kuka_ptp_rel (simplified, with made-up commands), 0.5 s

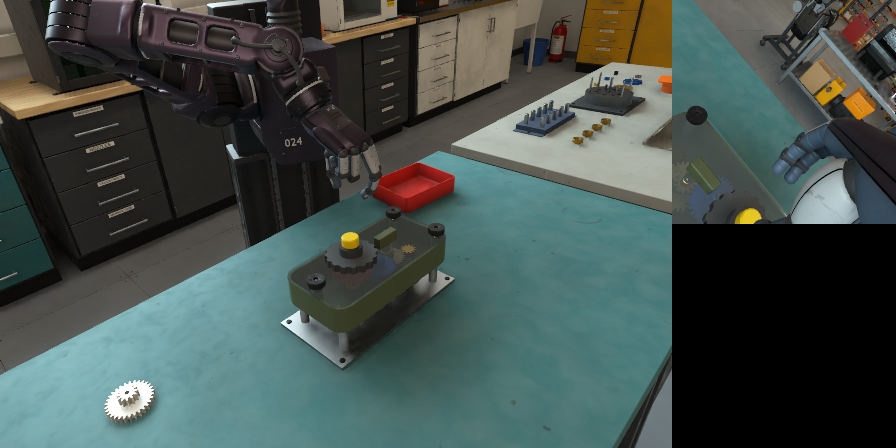R joints 134 38 -119 119 94 -48 47, 455 -41 218, -1 0 -100, 83 56 -1, 38, tips 13 14 105, 20 64 105, 5 65 105, -9 33 55, -18 33 50. Torso joints 603. Camera 1030 -274 518, -81 29 -51, 37 93 -6

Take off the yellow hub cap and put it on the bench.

PTP_REL {A1 -10.50, A2 4.40, A3 4.99, A4 -6.61, A5 11.35, A6 1.50, A7 -34.18}
GRIP(27.8)
SET_thumb({thumb_x 0.6, thumb_y 7.5, thumb_z -1.5})
SET_index({index_x -0.5, index_y -5.6, index_z -0.5})
SET_middle({middle_x 0.0, middle_y -5.8, middle_z -1.1})
SET_ring({ring_x 0.0, ring_y 0.9, ring_z -0.3})
